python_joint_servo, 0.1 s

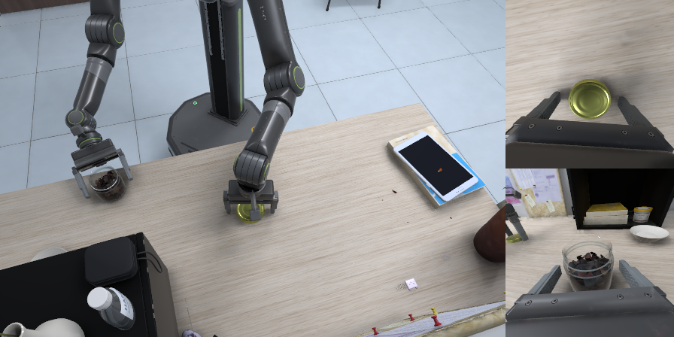R joints 41 -12 32 79 -38 83, 677 118 782, 50 81 -30, 85 -53 0, 110. L joints 26 37 64 35 -94 21, 539 496 764, 0 0 -100, 50 -87 0, 110. Torso joints 707. Camera 902 692 1611, -48 -25 -84, -49 87 1
right.servo_j([0.722, -0.203, 0.554, 1.377, -0.655, 1.442])
right.gripper.move(0.110)
left.servo_j([0.460, 0.650, 1.110, 0.603, -1.635, 0.361])
left.gripper.move(0.110)
torso.move(0.707)

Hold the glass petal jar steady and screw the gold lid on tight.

right.servo_j([0.721, -0.204, 0.559, 1.362, -0.654, 1.456])
right.gripper.move(0.070)
left.servo_j([0.463, 0.649, 1.102, 0.602, -1.634, 0.358])
left.gripper.move(0.070)
